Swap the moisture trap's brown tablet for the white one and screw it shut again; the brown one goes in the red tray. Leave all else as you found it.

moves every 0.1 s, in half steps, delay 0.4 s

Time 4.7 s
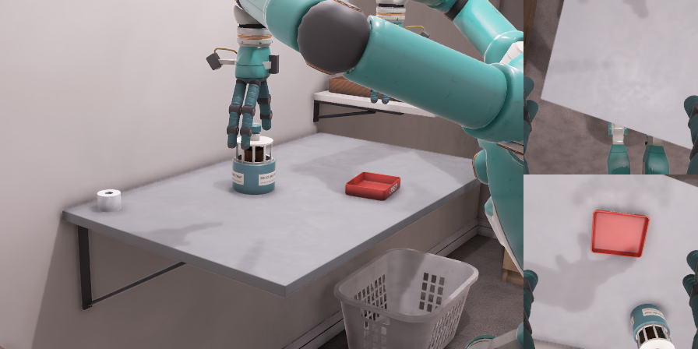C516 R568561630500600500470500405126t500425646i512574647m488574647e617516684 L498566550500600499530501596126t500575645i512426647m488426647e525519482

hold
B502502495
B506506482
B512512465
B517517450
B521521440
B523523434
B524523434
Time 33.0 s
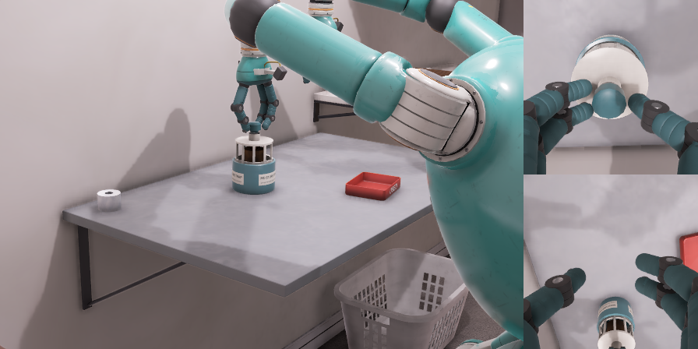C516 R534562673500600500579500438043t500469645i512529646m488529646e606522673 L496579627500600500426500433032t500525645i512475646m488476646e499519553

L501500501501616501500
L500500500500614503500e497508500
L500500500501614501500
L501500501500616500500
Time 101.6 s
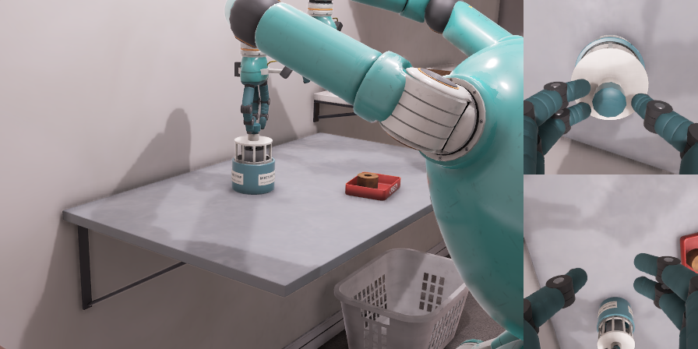C516 R534562673500600500579500438041t500470645i512528647m488528647e606522673 L496580627500600500473500404035t500527645i512475646m488475646e499519553

L499502501500582500500t500494498i500504499m500504499
L499504501500600500500t500483494i500511496m500511496
L499506499500610500500t500478491i500516494m500515494
L500504500500614500500t500479491i500517493m500514494
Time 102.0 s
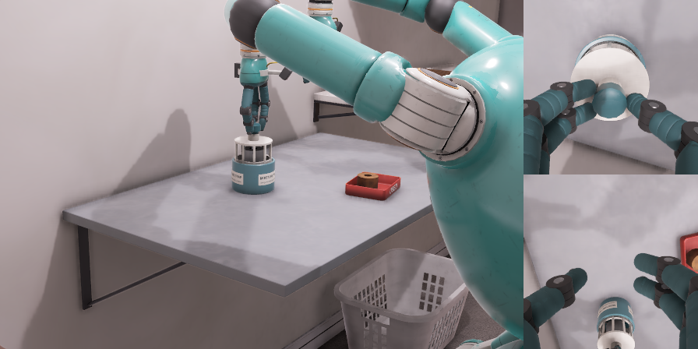C516 R534562673500600500579500438041t500470645i512528647m488528647e606522673 L496580627500600500465500406025t500522645i512480646m488481647e499520553

L500504500500614500500t500478490i500519492m500516493
L500504500501612501500t500479490
L500504500501612501500i500518493
L500504500499612501500
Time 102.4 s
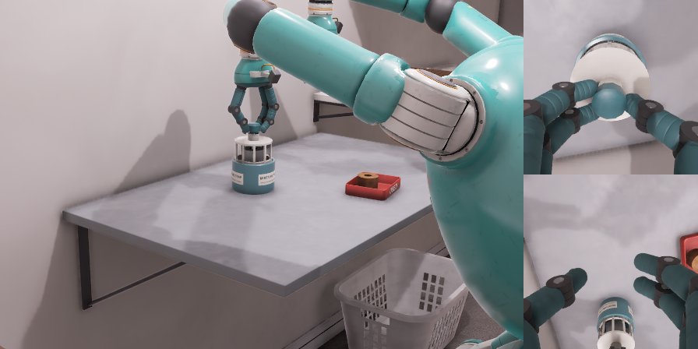C516 R534562673500600500579500438041t500470645i512528647m488528647e606522673 L496581628500600500413500450019t500518644i512481646m488484646e498522553

L499504499499612501500e499508501
L499504499501612501500
L499504499501612501500
L499504499500614500500
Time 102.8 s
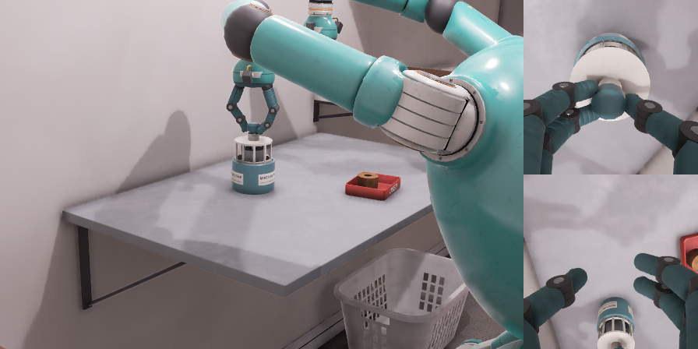C516 R534562673500600500579500438041t500470645i512528647m488528647e606522673 L496581628500600501405500531018t500518644i512482646m488485645e497525553

L499504499500614500500
L497504500501612501500
L496504499501612501500
L497504500501610501500e499504501
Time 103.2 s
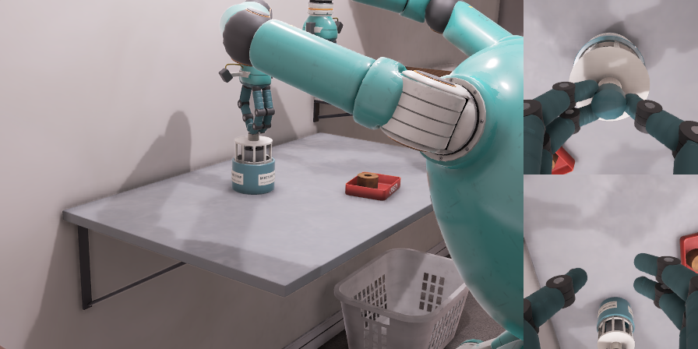C516 R534562673500600500579500438041t500470645i512528647m488528647e606522673 L496581628500600500458500591018t500518644i512482646m488485645e496527554

L497504500501594501500
L497504500501572501500
L496504502500540500500
hold
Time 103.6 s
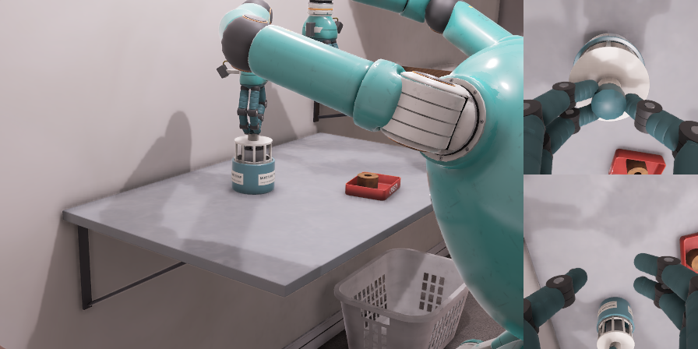C516 R534562673500600500579500438041t500470645i512528647m488528647e606522673 L497581628500600500540500592018t500518644i512482646m488485645e496530554

hold
hold
L497504500501526501500
L497504500501556501500
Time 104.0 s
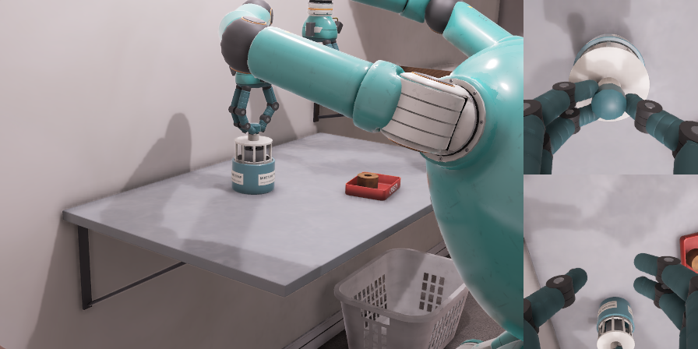C516 R534562673500600500579500438041t500470645i512528647m488528647e606522673 L497581627500600500581500559018t500518644i512482645m488485645e495530554

L496502502501578499500
L496504502500590500500
L496504502501596501500
L499504501500596500500
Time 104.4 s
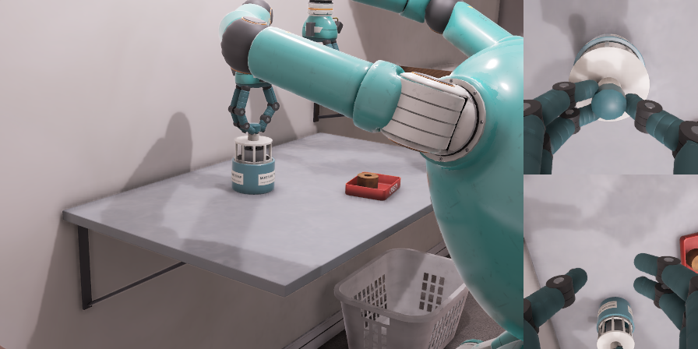C516 R534562673500600500579500438041t500470645i512528647m488528647e606522673 L497581627500600500585500552018t500518644i512482645m488485645e495530554

L499504501500586500500
L497502503500570500500
L497502503501540499500
L500504503501514499500
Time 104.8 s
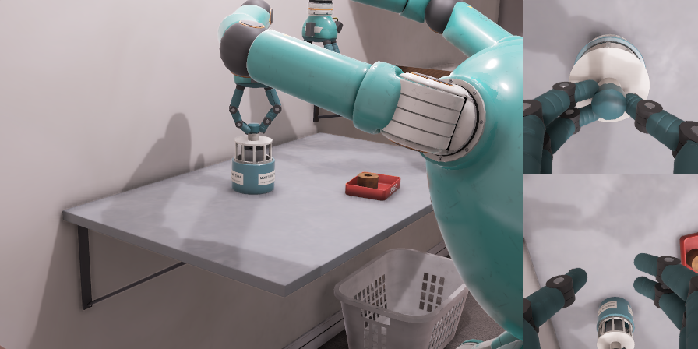C516 R534562673500600500579500438041t500470645i512528647m488528647e606522673 L496581627500600500600500491018t500518644i512482645m488485645e495532554

hold
hold
L500502503500526500500
L499502501500556500500
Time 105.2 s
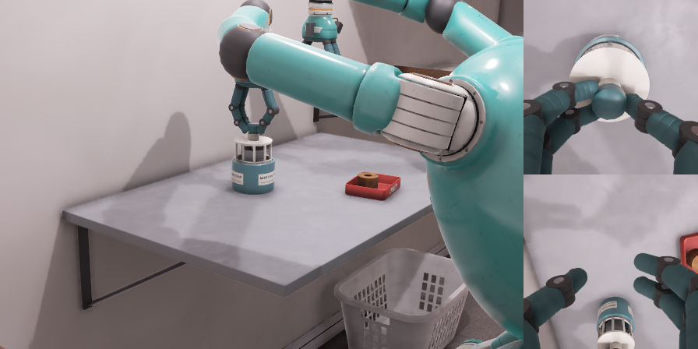C516 R534562673500600500579500438041t500470645i512528647m488528647e606522673 L496581627500600500583500445018t500518644i512482645m488485645e495533554

L499504501500582500500e501498501
L500504503501598501500
L500502503501590501500
L500502503500572500500
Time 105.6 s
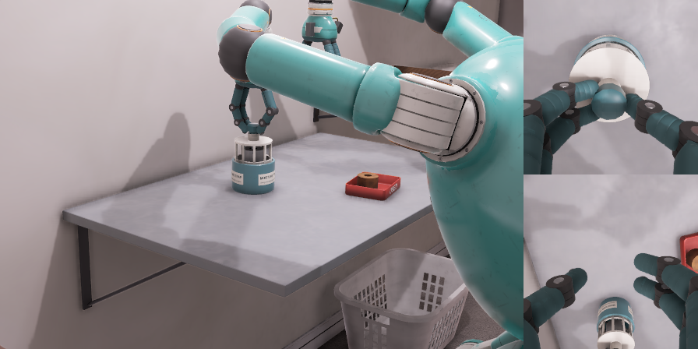C516 R534562673500600500579500438041t500470645i512528647m488528647e606522673 L496581627500600500578500438018t500518644i512482645m488485645e494533554

L500504503500542500500
hold
hold
L501502501t500483493i500514495m500511496
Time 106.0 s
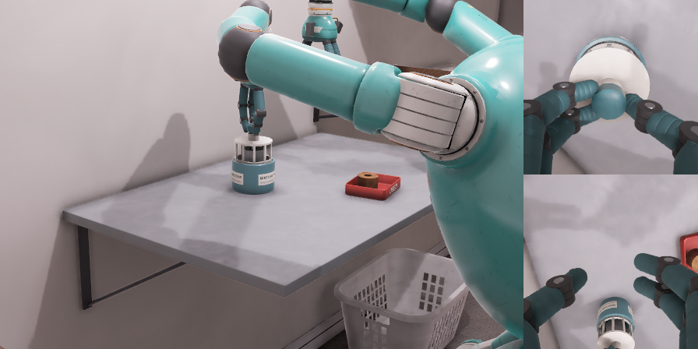C516 R534562673500600500579500438041t500470645i512528647m488528647e606522673 L496581627500600500526500403018t500518644i512482645m488485645e494533553

L501500501t500494498i500505499m500504499
Lt500501500i500499500m500499500
L501500501499496499500t500502500i500498500m500498500
L501498501499472499500t500503500i500497500m500497500
L501498501500444500500t500503500i500496500m500496500
L501498501500418500500t500503500m500496500
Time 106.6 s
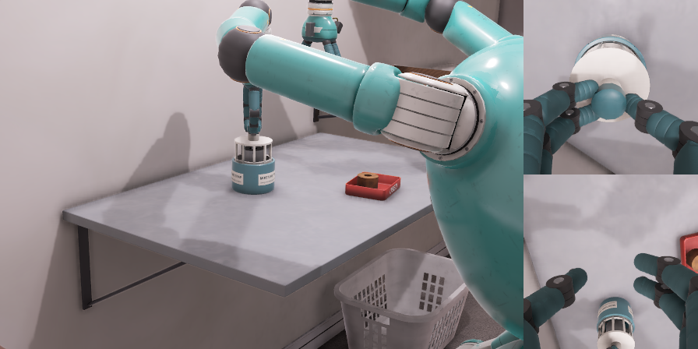C516 R534562673500600500579500438041t500470645i512528647m488528647e606522673 L496581627500600500508500400019t500519644i512481646m488485645e494534554

L500496500500400500500i500498500m500498500
L500496500499392499500
L500498500499390499500i500499500m500497500
L501498501500390500500t500501500m500496500
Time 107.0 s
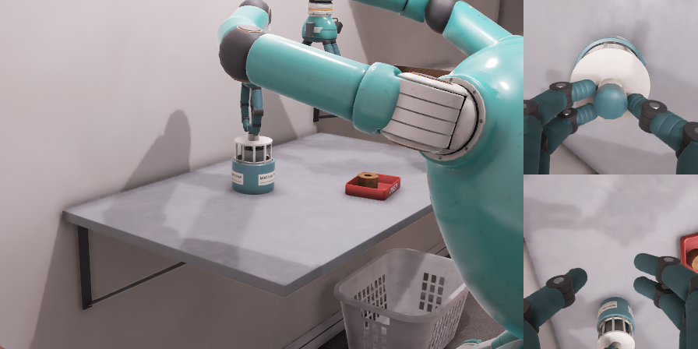C516 R534562673500600500579500438041t500470645i512528647m488528647e606522673 L496581627500600500528500404026t500522645i512478646m488481645e495534554

L501498501500390500500t500502501i500498501m500496501e503484497
L500498500500388500500t500502501m500497501
L500498500499388499500
L499498501499390499500t500501500
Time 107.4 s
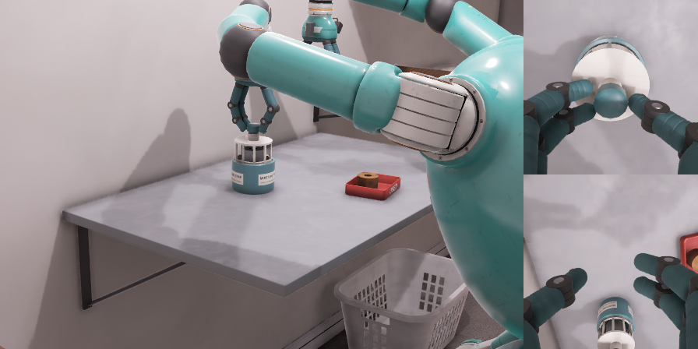C516 R534562673500600500579500438041t500470645i512528647m488528647e606522673 L496580627501600500587499450030t500524644i512476646m488479645e495533554

L499502501499390499500
L500502500500390500500
L500500500500392500500
L500498500500408500500
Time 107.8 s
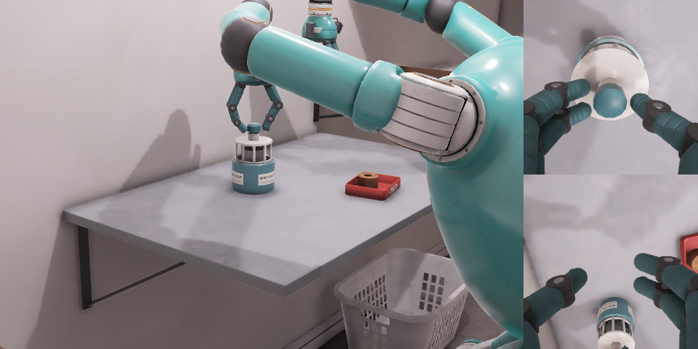C516 R534562673500600500579500438041t500470645i512528647m488528647e606522673 L496580628500600500595500530035t500526645i512474647m488475646e495530554

L499500501499428499500
L499500501500458500500
L500500500
hold
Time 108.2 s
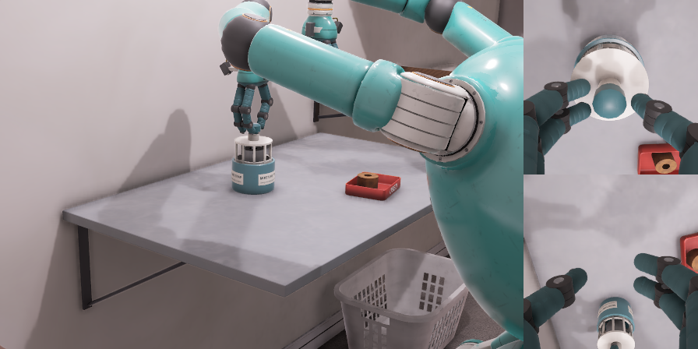C516 R534562673500600500579500438041t500470645i512528647m488528647e606522673 L496580628500600500545500590035t500527645i512474647m488475646e496529554

hold
L501502499t500496500i500505500m500504500
Lm500505500
L501504499t500496500i500506499
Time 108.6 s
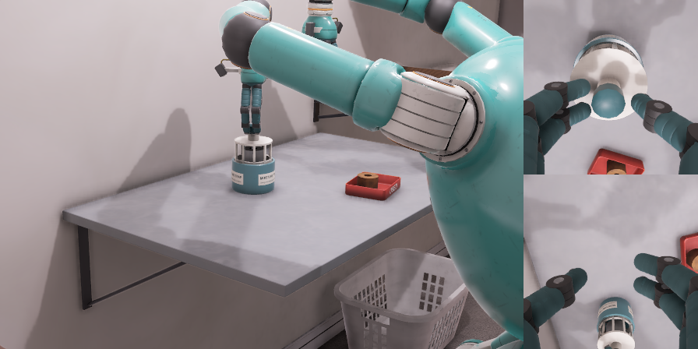C516 R534562673500600500579500438041t500470645i512528647m488528647e606522673 L496580628500600501512499599035t500527645i512474647m488475646e496528554

L500504500499504499500t500496500i500506499m500505500
L500502500500528500500t500496500i500504500m500504500
L501500501500554500500t500501500i500500501m500501500
L501502499500570500500t500494498i500504499m500504499
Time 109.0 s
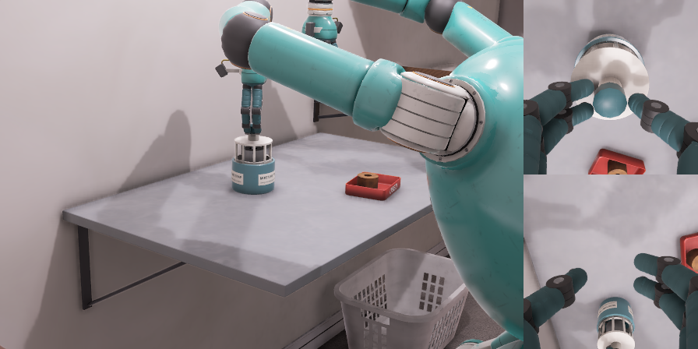C516 R534562673500600500579500438041t500470645i512528647m488528647e606522673 L496580628500600501512499599028t500524645i512478647m488478646e496528553

L501504499500580500500t500483494i500513495m500511496
L500504500501584501500t500475488i500520491m500518492
L500504500501584501500i500520491m500516493e499500499
L500504500500584500500t500481492i500518493m500513495
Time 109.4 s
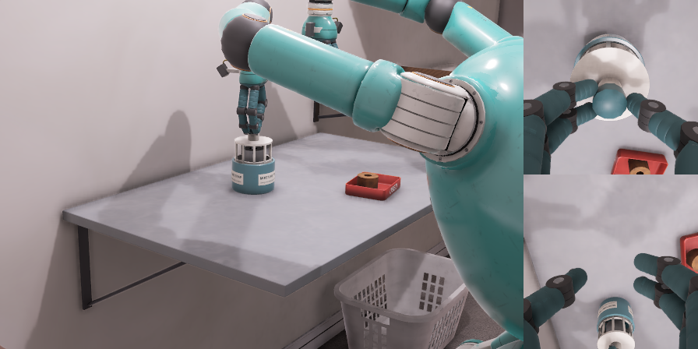C516 R534562673500600500579500438041t500470645i512528647m488528647e606522673 L496580628500600500538500593024t500522645i512480647m488481647e496529554

L500504500500584500500
L500504500500578500500t500479491i500520493m500515495
L500504500500568500500t500477490i500521492m500517494
L500504500500540500500
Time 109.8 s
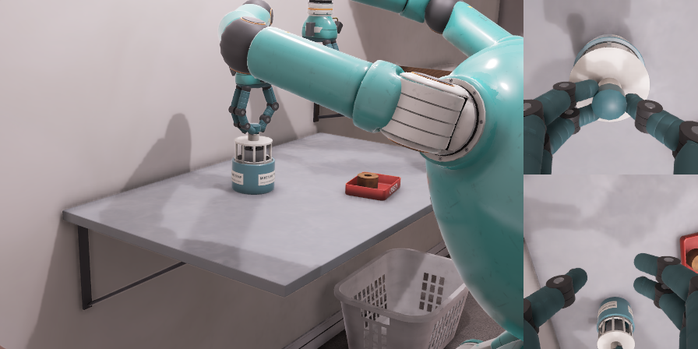C516 R534562673500600500579500438041t500470645i512528647m488528647e606522673 L497581627500600500584500554018t500518644i512482646m488485645e495530553

L500504500500516500500t500477489
hold
hold
L501504501501518499500
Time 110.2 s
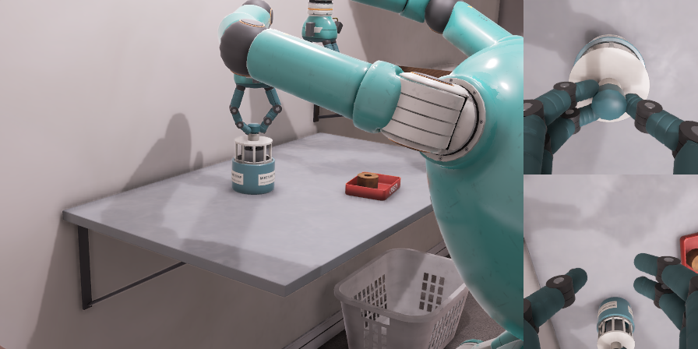C516 R534562673500600500579500438041t500470645i512528647m488528647e606522673 L496581627500600500600500505018t500518644i512482646m488485645e495531554

L501504501501538499500
L500504500500548500500
L500504500500548500500
L500504500500548500500
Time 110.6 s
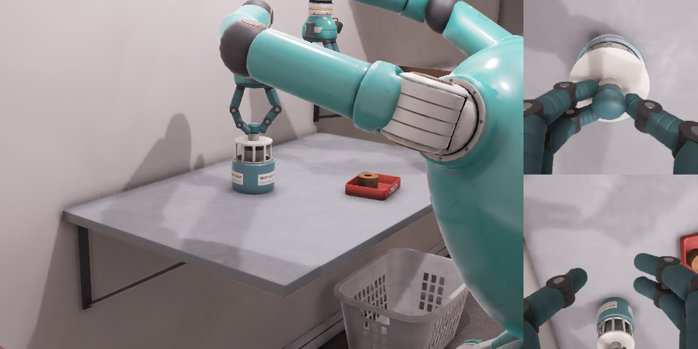C516 R534562673500600500579500438041t500470645i512528647m488528647e606522673 L496581627500600500600500500018t500518644i512482646m488485645e495531554

L500504500500546500500
L501504499499530499500t500478490m500515494
hold
hold
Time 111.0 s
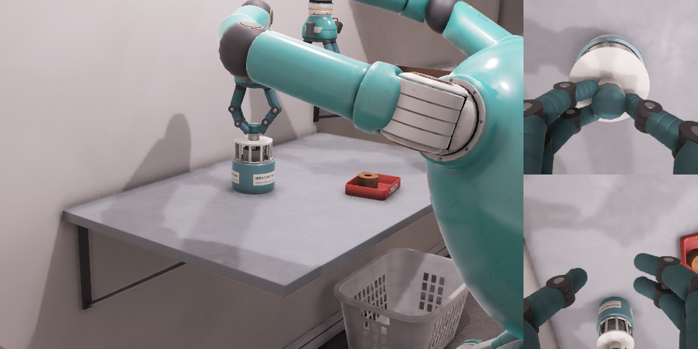C516 R534562673500600500579500438041t500470645i512528647m488528647e606522673 L496581627500600500595500468017t500518644i512482646m488485645e495532553

hold
Lt500489496i500511497m500507498
L500502500t500501500i500501500m500501500
L500486500t500501500i500499500m500499500
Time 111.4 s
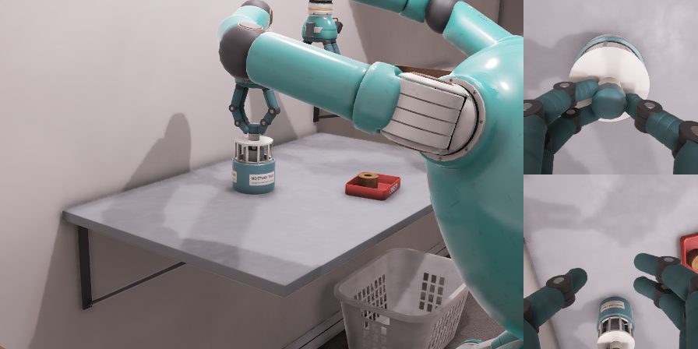C516 R534562673500600500579500438041t500470645i512528647m488528647e606522673 L496581627500600500588500452018t500518644i512482646m488486645e495533554

L500466497t500502500i500498500m500497500
L499444483t500503500i500497500m500496500
L496436462t500507500i500493499m500490500
L490450435t500516501i500484500m500482501
L486468416500500500500t500523501i500478500m500475501
L486480413t500518500e468482416
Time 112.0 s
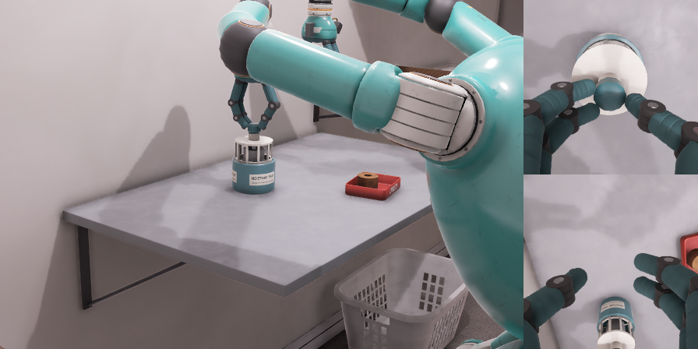C516 R533562673500600500579500438041t500470645i512528647m488528647e606522673 L496576627500600500588500452023t500521645i512479647m488483646e495531554

L488484420e476486425
L492486440
L493490459
L497494479
